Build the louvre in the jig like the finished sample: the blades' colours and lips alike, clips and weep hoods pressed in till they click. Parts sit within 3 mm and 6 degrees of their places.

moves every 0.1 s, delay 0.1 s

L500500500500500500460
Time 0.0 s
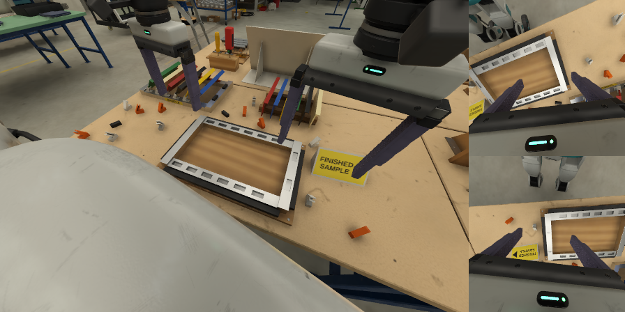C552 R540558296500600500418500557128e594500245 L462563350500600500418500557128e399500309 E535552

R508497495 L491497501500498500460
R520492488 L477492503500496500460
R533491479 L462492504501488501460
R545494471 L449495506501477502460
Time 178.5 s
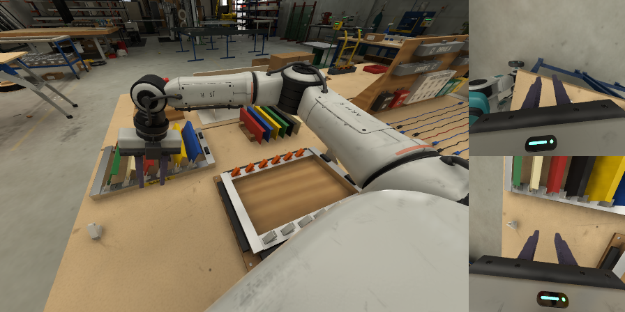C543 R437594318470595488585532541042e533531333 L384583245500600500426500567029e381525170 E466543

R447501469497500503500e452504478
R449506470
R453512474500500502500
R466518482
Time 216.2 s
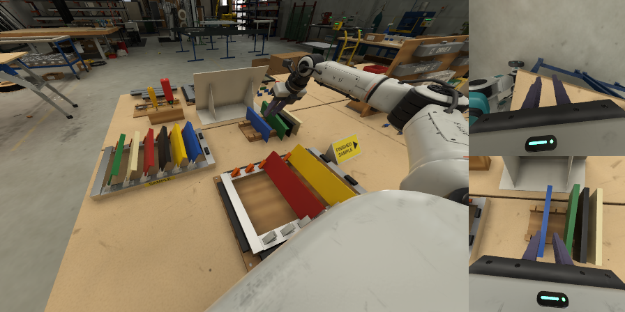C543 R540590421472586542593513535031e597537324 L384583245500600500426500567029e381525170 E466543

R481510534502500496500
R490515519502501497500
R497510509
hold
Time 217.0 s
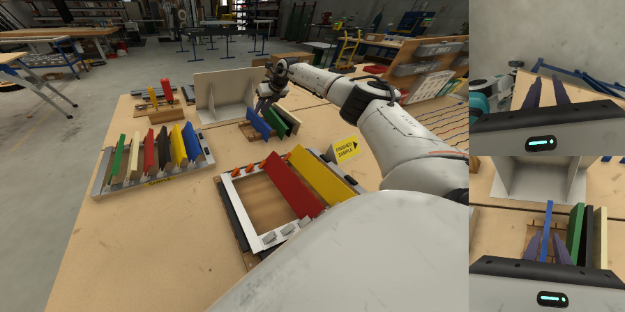C543 R532594433477586545593507535031e576539334 L384583245500600500426500567029e381525170 E466543

hold
hold
R499512500
R498524500
R498527500
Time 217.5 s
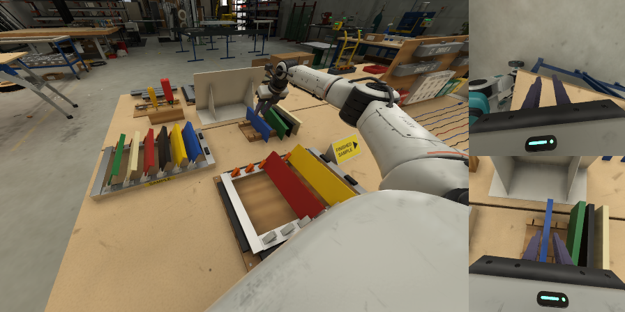C543 R532598433477586545593507535031e576539334 L384583245500600500426500567029e381525170 E466543

R498522499
R498513499
hold
hold
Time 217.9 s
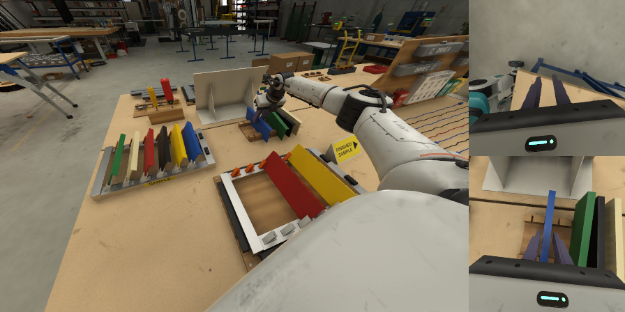C543 R531606433477586545593507535031e575543333 L384583245500600500426500567029e381525170 E466543

R500500500500499500469
hold
R500500500500500500500
hold
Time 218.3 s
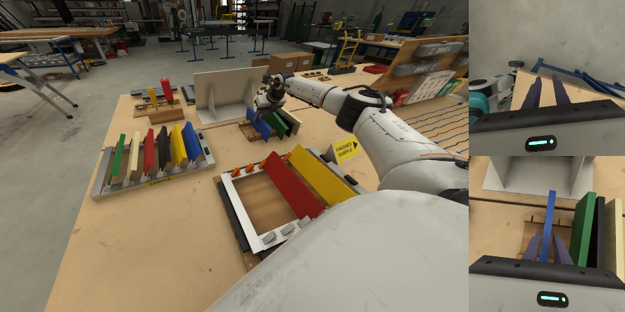C543 R531606433477586545593507536031e575543334 L384583245500600500426500567029e381525170 E466543

hold
hold
hold
hold
R502488500
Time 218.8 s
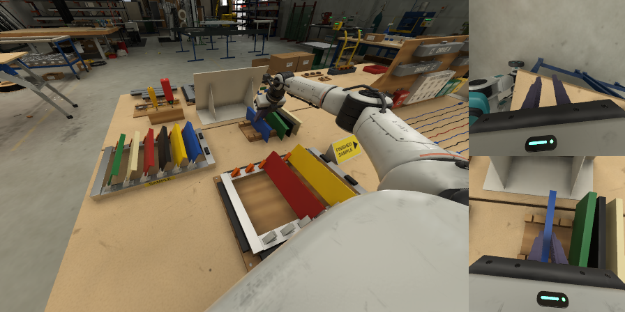C543 R531606433477586545593507536017e575543334 L384583245500600500426500567029e381525170 E466543

R502476501
R503469501
R503468501e501484501
R504463498
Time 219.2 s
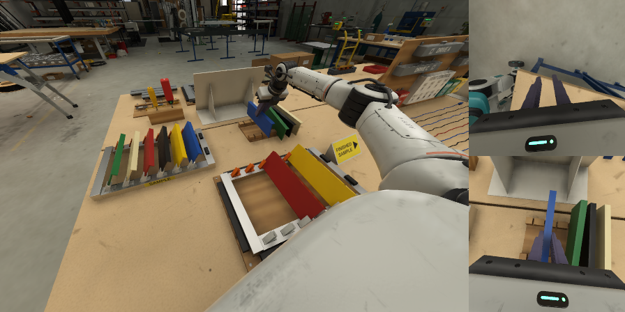C543 R532596433477586545593507535017e576540334 L384583245500600500426500567029e381525170 E466543

R509460493499500501500
R520464481498500504500
R529471469498500507500
R537483460497500508500
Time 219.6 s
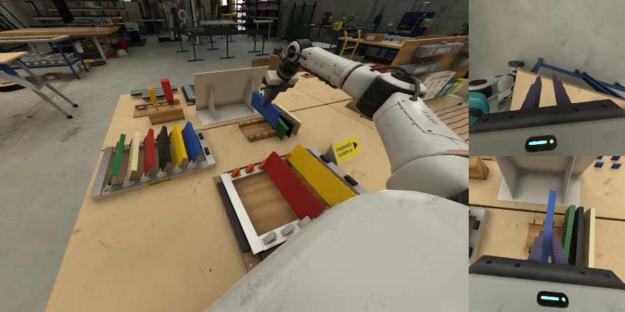C543 R539581428474586544593510535017e583534331 L384583245500600500426500567029e381525170 E466543

R539493456496499509500
R539499454496499509500
R539500454496499509500
R539500454496499508500
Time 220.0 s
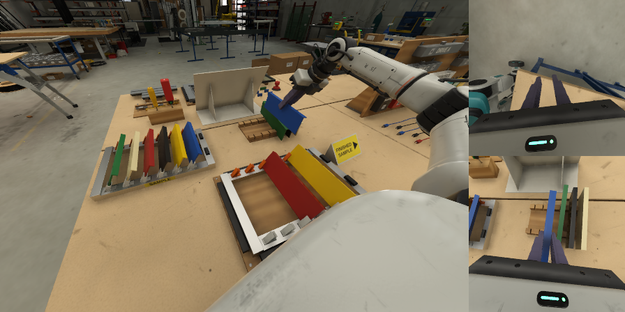C543 R556578409463584540591523535017e607536316 L384583245500600500426500567029e381525170 E466543

R539499454496499508500e534505456
R539499454495500509500e529507456
R539499455495500509500e524508456 Le500501500
R539499455496499509500e519508457
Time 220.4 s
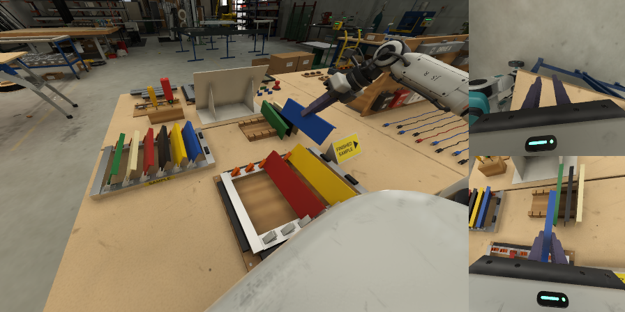C543 R573576389453581535587537533017e622537297 L384582245500600500426500567029e381525170 E466543

R539499455496499509500e516508456
R540500455496499508500e512509458
R538501454496500508500e509510460
R531509454497500508500e506512459
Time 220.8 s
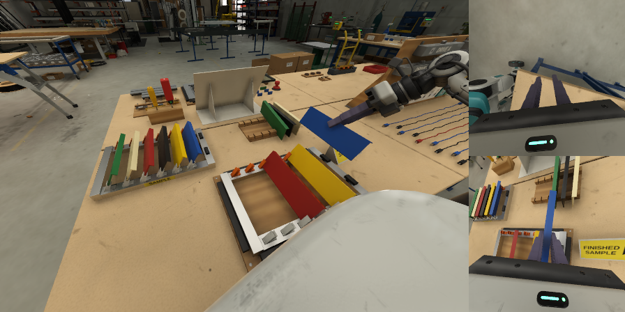C543 R590576370442576531581549532017e630541278 L384583245500600500426500567029e381525170 E466543

R522520455497499507500
R505529465498499505500
R490533477498500503500
R485528488
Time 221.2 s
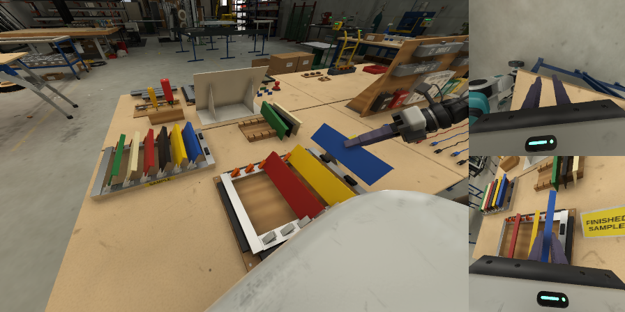C543 R596587353436571529576557531017e631547261 L384583245500600500426500567029e381525170 E466543

R488519494
R494510497
hold
hold
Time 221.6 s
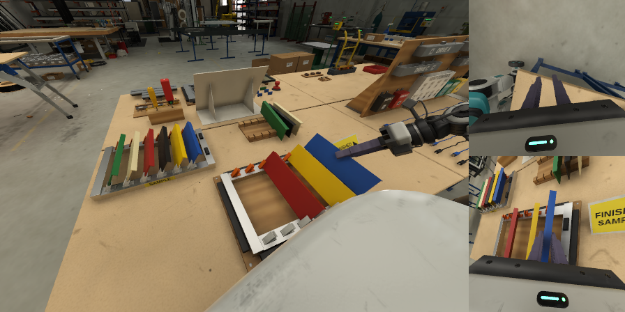C543 R592594350435571528576558530017e631549256 L384583245500600500426500567029e381525170 E466543

hold
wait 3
R498502500499498499500
R497505501499497497500
R496506501499498498500e500502504
